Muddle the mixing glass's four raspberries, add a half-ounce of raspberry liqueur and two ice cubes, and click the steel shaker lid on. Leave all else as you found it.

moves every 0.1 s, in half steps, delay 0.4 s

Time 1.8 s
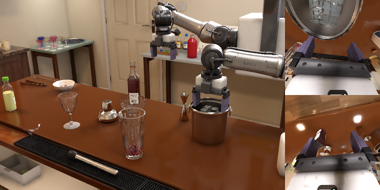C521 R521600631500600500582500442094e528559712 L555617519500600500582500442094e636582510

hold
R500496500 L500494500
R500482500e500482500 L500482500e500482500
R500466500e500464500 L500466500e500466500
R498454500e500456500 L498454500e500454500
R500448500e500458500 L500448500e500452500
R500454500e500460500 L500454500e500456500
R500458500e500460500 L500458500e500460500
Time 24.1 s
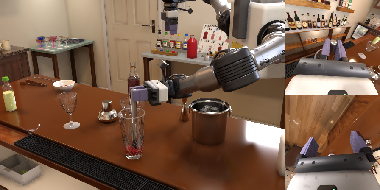C521 R535580683500600500516500401094e597538735 L487599512406498467467500594018e559564459

L496534503500500500500
L504540501502500498500
L506538501501500496500
L504530501501500494500
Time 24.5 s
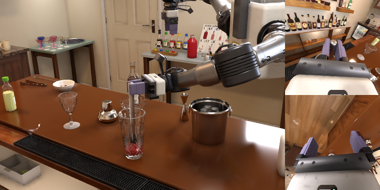C521 R535580683500600500515500401094e598538735 L484594512406498467467500594018e559562459

L506530501
hold
L506526501
L504508499501500496500
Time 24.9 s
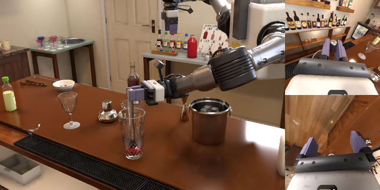C521 R534580683500600500515500401094e597539735 L484600512406498467467500594018e557564461

L502488500500500498500
L500472500
L495462497500500500500
L487472482e512478488
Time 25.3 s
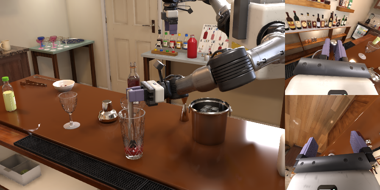C521 R534580683500600500515500401094e597539735 L484600512406498467466500594018e557565461

L484492470e513490490
L489516477e505502495
L497534492
L502540502502500498500
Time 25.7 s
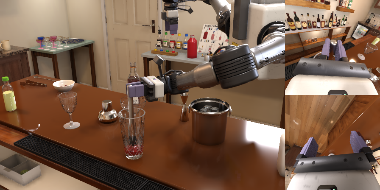C521 R535580683500600500516500401094e597539735 L483595512406498467466500594018e558562460

L506538503501500496500
L506528503
L506530503501500494500
hold
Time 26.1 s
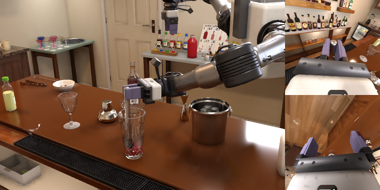C521 R535580683500600500515500401094e597538735 L481597508406498467466500594018e559562459

hold
hold
hold
hold
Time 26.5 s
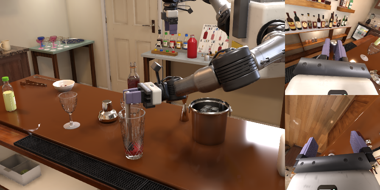C521 R534580683500600500516500401094e597538735 L481600508406497466466500594018e559564459

L504508499501500496500
L502488498500500498500
L500472498500500500500
L502460498
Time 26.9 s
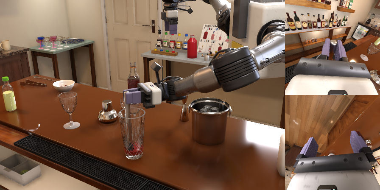C521 R534580683500600500516500401094e597538735 L481600508406497466466500594018e559564459

L513470490
L526492484
L521518489e511500490
L507534495e496510503
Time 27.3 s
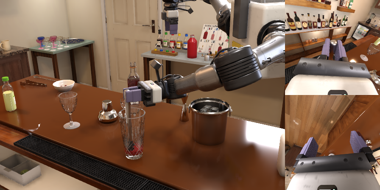C521 R535580683500600500516500401094e598538735 L481597508406498466466500594018e560563458

L502538502500500498500
L504538501501500496500
L504530501501500496500
L506530501501500494500
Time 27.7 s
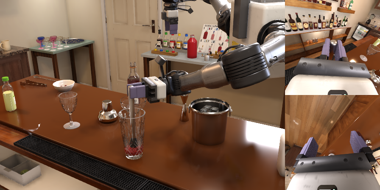C521 R535580683500600500516500401094e597538735 L485595505406498467467500594018e563561456

hold
L506524501
L504508499501500496500
L500488498500500498500
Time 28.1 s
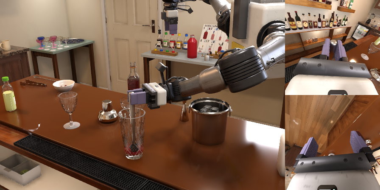C521 R534580683500600500515500401094e597538735 L485600506406498467467500594018e562564456

L498472498
L500462500
L510472513500500502500
L520492525
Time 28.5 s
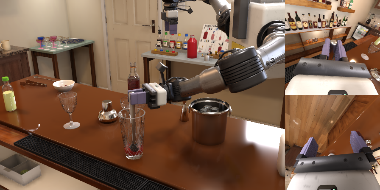C521 R534580683500600500516500401094e597538735 L485600506406498467467500594018e562564456

L515516520e484508514
L505532507500500500500e487514510
L502540502500500498500e491520507
L504538501501500496500e493516505
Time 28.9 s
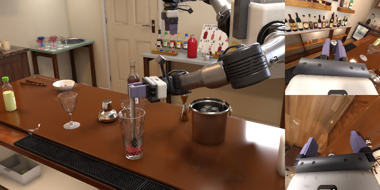C521 R535580683500600500516500401094e597538735 L486594506406498467467500594018e563561455

L504530501501500494500
L506530501
hold
L506524501
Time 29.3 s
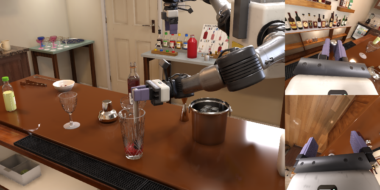C521 R535580683500600500515500401094e597538735 L488599509406498467467500594018e561564457

L504508499501500496500
L502488498502500498500
L500472498500500500500
L498456500
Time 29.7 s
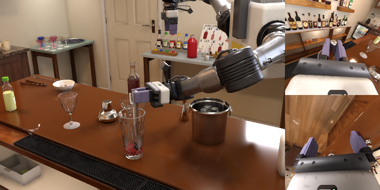C521 R534580683500600500515500401094e597538735 L488600509406497467467501594018e560564458

L496438501
L494424499e512458496
L492406497e516446496
L490394499e518442496
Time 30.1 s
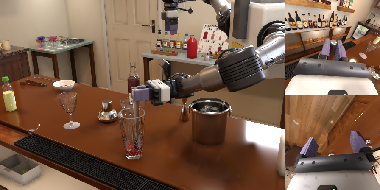C521 R535580683500600500516500401094e598538735 L488597509406498467467500594018e561563457

L490388499e518440499
L490394499502498500500
L481410497510492497500
L473432496517486492500
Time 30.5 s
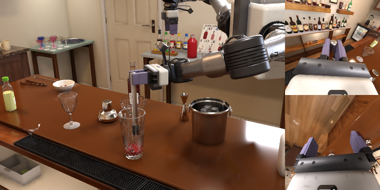C521 R535580683500600500515500401094e597539735 L487581509406498466466501594018e564554455

L465468493526478484500
L460498491535470477500
L462518489539468474500
L466526489539466474500
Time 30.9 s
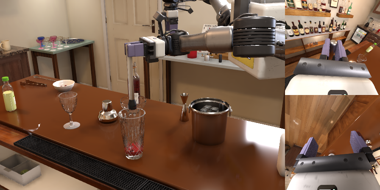C521 R535580683500600500516500401094e597538735 L484558509407500464464498593018e567542456

L474534489539466474500
L481538495541466476500
L487546496541466476500e470512529
L494550499539466474500
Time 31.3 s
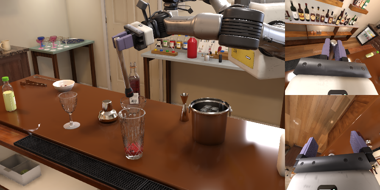C521 R535580683500600500515500401094e597538735 L476556507418525449445484582018e560539463

L503554504539468474500
L510558511541468474500
L515560518541466474500
L519562524541466474500
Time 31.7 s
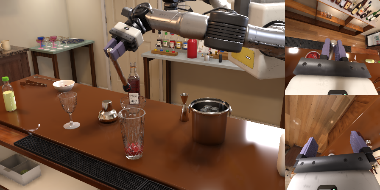C521 R535580683500600500516500401094e597538735 L471564505440556443422475557018e552542470

L526564529539468474500e491520507
L531560532537470477500e493514505
L527548535531474479500e494524503
L525540533526478482500e494526503
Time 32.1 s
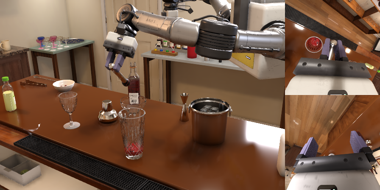C521 R535580683500600500516500401094e597538735 L473577507468582453406479528018e547548474

L517528524518486487500
L510516515511492494500
L505508507506496497500
hold
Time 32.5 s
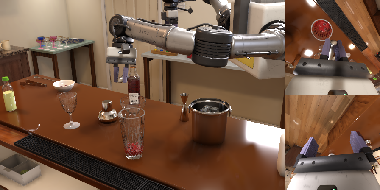C521 R535580683500600500515500401094e597538735 L479590514493596473400493502018e545553475

L500500500502500500500
hold
hold
hold
